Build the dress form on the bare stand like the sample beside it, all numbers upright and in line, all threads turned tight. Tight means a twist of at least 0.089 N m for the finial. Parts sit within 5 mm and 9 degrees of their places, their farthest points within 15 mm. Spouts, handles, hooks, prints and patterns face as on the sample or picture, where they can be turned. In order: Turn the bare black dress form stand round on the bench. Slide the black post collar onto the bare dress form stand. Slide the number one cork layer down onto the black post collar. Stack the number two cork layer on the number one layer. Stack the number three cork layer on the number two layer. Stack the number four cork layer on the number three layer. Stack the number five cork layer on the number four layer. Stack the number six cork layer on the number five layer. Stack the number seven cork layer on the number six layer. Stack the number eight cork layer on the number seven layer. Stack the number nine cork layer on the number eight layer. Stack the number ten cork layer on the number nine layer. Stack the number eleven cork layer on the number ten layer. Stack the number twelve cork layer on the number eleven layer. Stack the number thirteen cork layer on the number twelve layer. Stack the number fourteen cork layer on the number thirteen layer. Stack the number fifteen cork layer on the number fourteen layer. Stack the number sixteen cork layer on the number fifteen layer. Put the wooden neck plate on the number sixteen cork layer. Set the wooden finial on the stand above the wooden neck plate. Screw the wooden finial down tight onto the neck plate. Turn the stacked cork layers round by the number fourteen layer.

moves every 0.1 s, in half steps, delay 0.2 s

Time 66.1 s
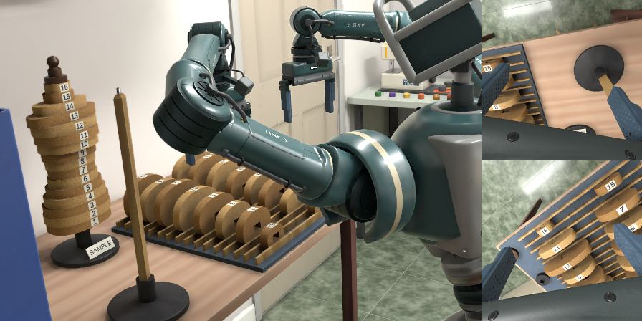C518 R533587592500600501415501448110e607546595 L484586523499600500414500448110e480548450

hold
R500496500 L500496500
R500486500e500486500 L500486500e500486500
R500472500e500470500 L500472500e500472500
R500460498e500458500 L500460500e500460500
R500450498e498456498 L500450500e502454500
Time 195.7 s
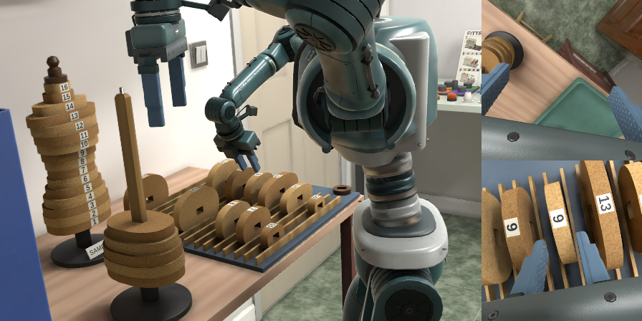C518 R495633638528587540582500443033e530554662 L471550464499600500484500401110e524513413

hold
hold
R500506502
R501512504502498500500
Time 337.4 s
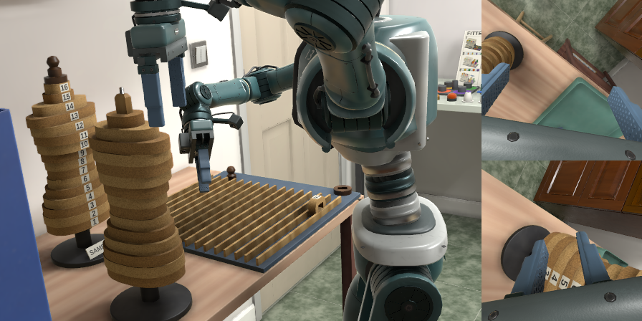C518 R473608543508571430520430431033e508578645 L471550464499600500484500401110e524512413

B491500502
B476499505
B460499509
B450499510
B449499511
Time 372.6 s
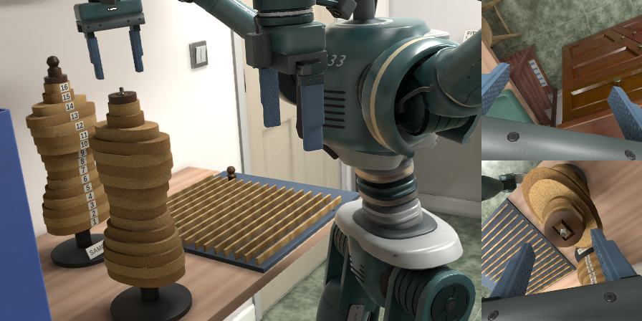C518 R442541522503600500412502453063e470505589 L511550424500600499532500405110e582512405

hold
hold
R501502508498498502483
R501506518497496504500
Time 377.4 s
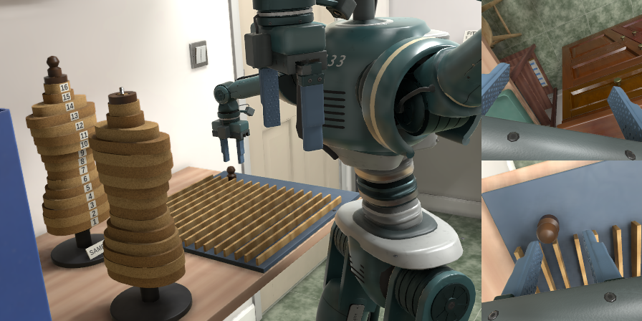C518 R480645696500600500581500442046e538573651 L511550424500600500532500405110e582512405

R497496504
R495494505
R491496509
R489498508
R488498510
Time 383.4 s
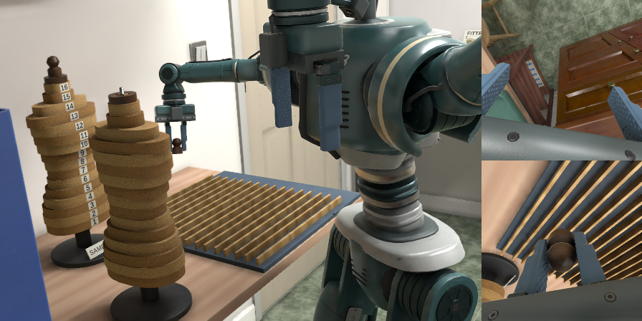C518 R439623659498597475595510529029e510568649 L520550422500600499539500408110e595512408

hold
hold
hold
R500500500
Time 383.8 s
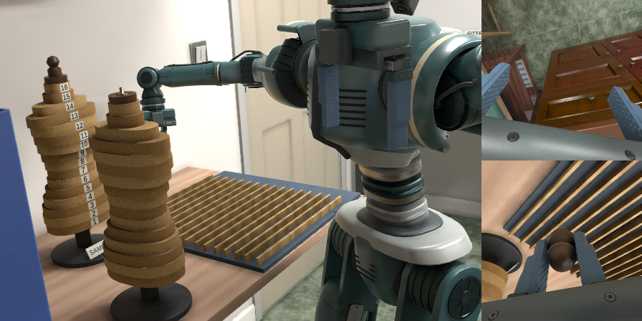C518 R430623650500597475593510536029e504568647 L531550421499600499546500411110e604512412

hold
hold
hold
R501496494500498500500
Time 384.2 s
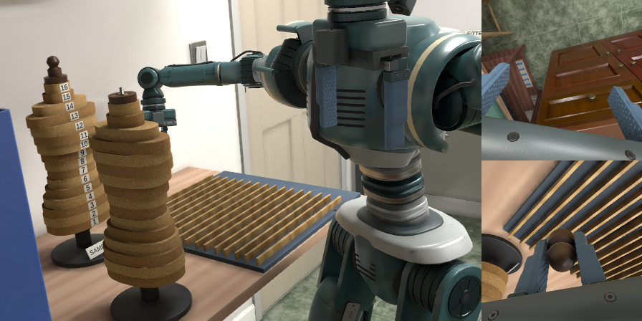C518 R431623650499597475593510536029e505568647 L531550421500600499546500411110e604512411

R502490486500494502500
R506486473501488504500
R509482455501480504500
R513478433501472504500
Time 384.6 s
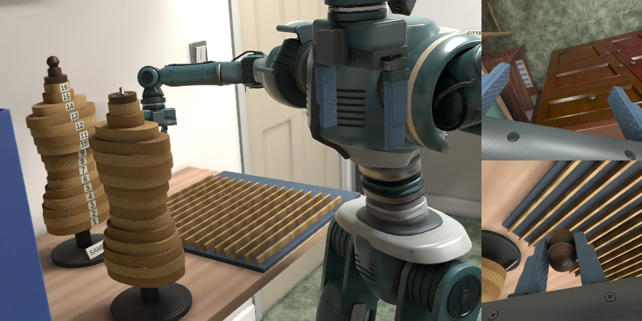C518 R431621647499597475591511540029e506569647 L531550421500600499546500411110e604512411

R517476418499468506500
R519476408501464508500e518514501
R519478404500462510500e512512500
R520478402500460510500e504508499
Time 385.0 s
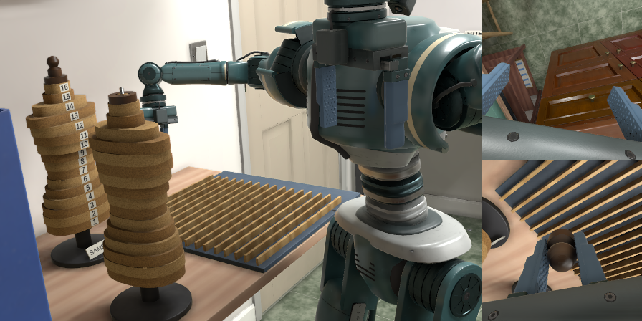C518 R435617631500597476579515559029e510570648 L531550421500600499546500411110e603512411

R520476402499460508500e498500500
R517472404499460508500e488498498
R517468407501460508500
R516456411501460506500
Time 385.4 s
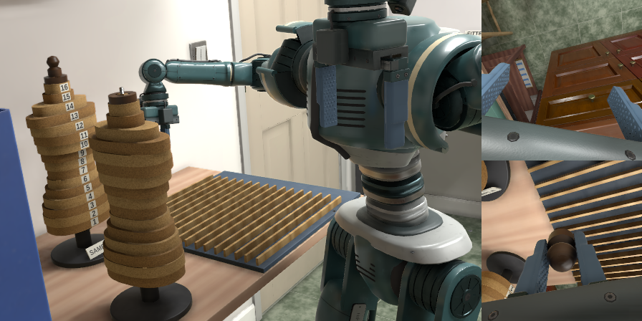C518 R440611609500597477555519581029e510571648 L531550421500600499546500411110e604512411

R513446415499460506500
R511436421499460506500
R510428427499462504500
R509424429501462504500
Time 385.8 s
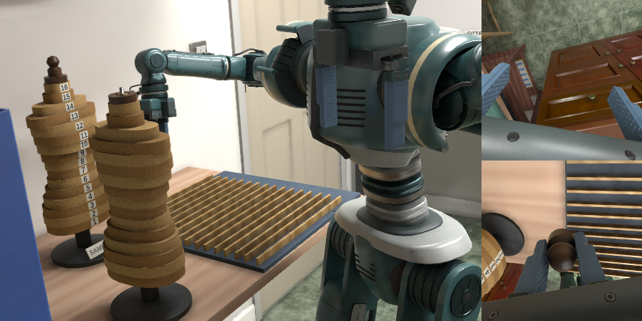C518 R443601593501598478532520593029e503566647 L531550421500600499546500411110e604512411

R509422431501460504500
R507422430499460504500
R507422430500460502500
R507426430501460504500
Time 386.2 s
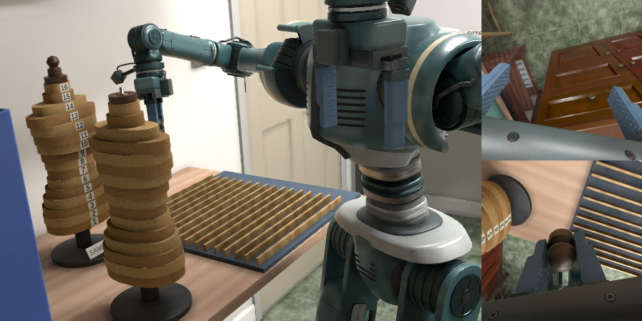C518 R446583577505598480500520598029e490556643 L531550421500600499546500411110e604512411

R507428430501460504500
R505432432503460505500e446432455
R502436434505462505500e451428450
R500440433505462507500
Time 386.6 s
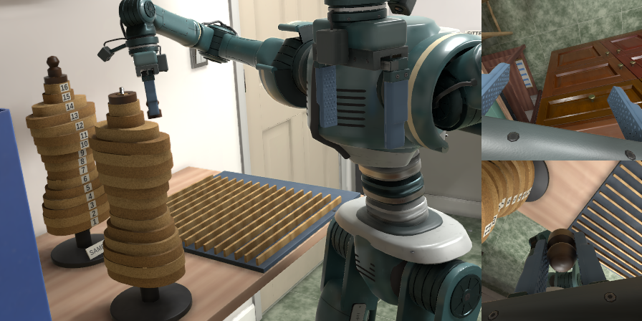C518 R447568563507599485471516594029e478544634 L531550421500600499546500411110e604512411

R500446433505462505500
R498446435507462505500
R498446435507462507500
R498446435507460507500
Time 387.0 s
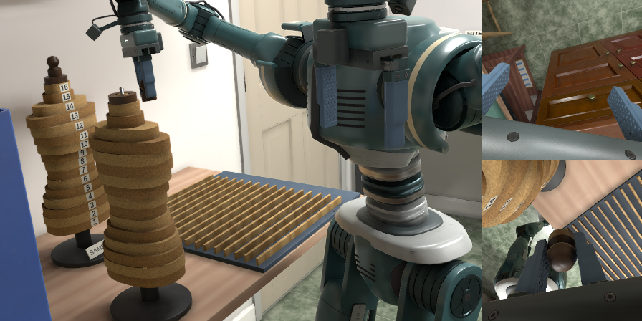C518 R448556549506600492446510584029e469530622 L531550421500600499546500411110e604512411

R498448435507460507500e479444430
R494454434505462505500
R490462438505466505500
R488476446503472505500
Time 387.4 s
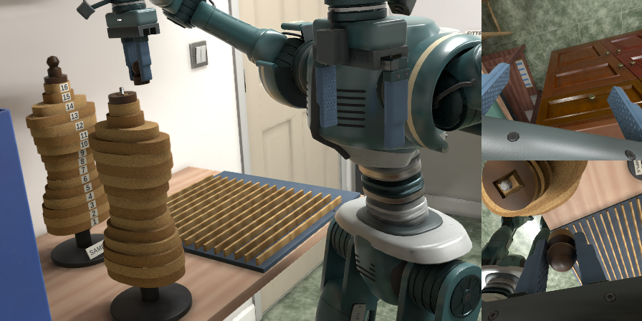C518 R448547537503600497427504568029e464518607 L531550421500600499546500411110e604512411

R489486456501476504500
R489494470502484502500
R491500482502490502500
hold
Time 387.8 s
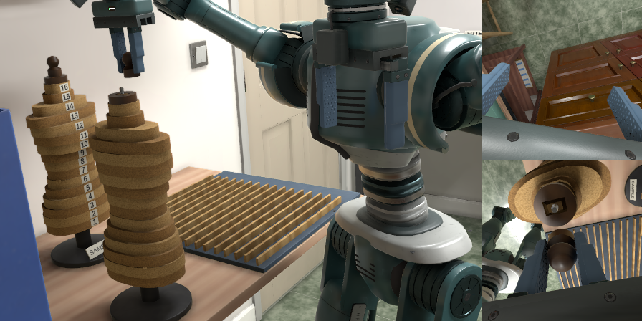C518 R446543527501600500416500554029e462515596 L531550421500600499546500411110e604512411

R498500498
hold
hold
R497502495
R493504491
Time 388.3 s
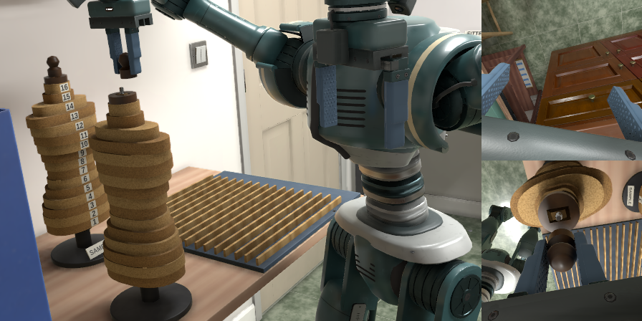C518 R445543526500600500415500552029e461515595 L531550421500600499546500411110e604512411

R488508486
R486510484
R488510484e498496486
R492506487
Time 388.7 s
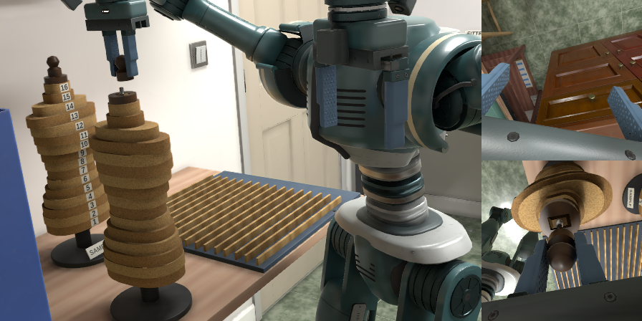C518 R443545524500600500415500552029e460515593 L531550421500600499546500411110e604512411

R495502493
hold
hold
hold
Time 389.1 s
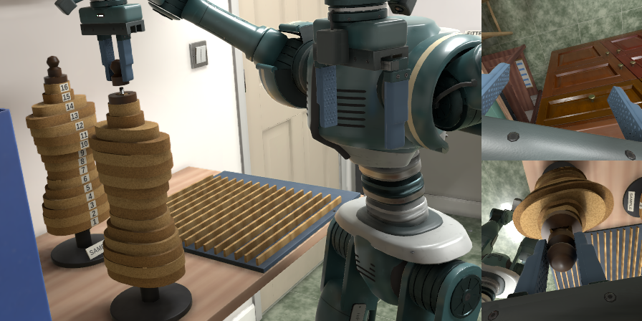C518 R442546522500600500415500552029e460514591 L531550421500600499546500411110e604512411

R500502500
R500506500
R502510500
R502512500
R500512500
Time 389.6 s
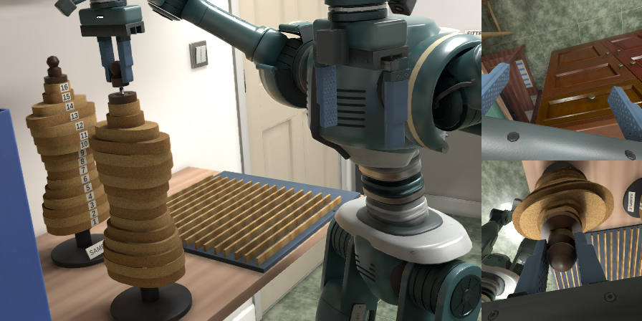C518 R442547522500600500415500552029e460515591 L531550421500600499546500411110e604512411

R500512500
R500498500
hold
hold
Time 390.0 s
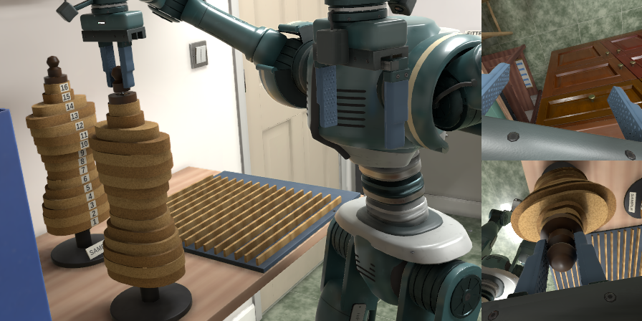C518 R442548522500600500415500553029e460516592 L531550421500600499546500411110e604512411

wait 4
R500502500
R500506502
R500506502
R500506500
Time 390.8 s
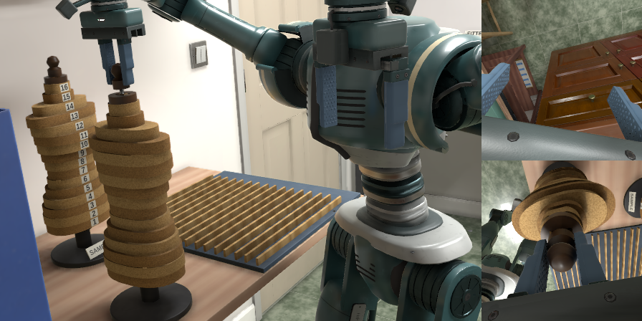C518 R442548522500600500415500552029e460516592 L531550421500600499546500411110e604512411

R500506500
R500506500
R500506500
R500506500
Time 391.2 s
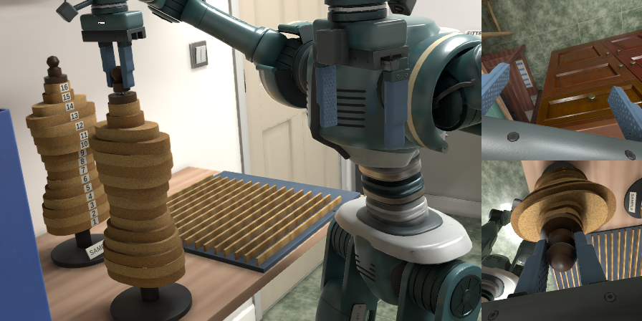C518 R442549522500600500415500552029e460516592 L531550421500600499546500411110e604512411

R500506500
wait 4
R500506502
R502506502
R502506500
R502506498
R500506498
R500504498
